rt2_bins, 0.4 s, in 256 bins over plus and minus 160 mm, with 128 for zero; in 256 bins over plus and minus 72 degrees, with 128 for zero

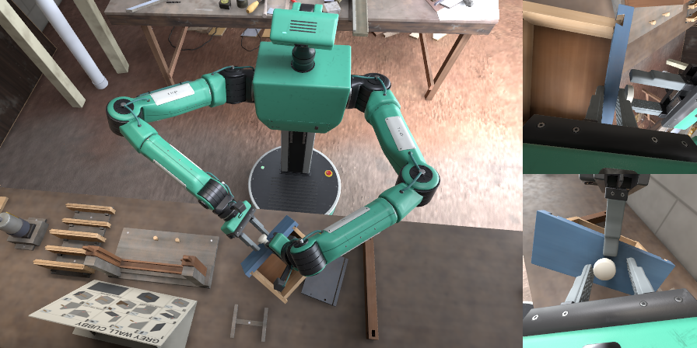R 619 -82 288, 42 71 -57, 91 -34 24, 50. L 640 -43 289, -28 -49 -83, -41 -72 56, 18. Base. Camera 899 13 1269, -46 -11 -88, -13 99 -5

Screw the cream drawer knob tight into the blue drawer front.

0 112 101 149 128 128 128 138 125 126 124 128 125 126 255 128 128 128
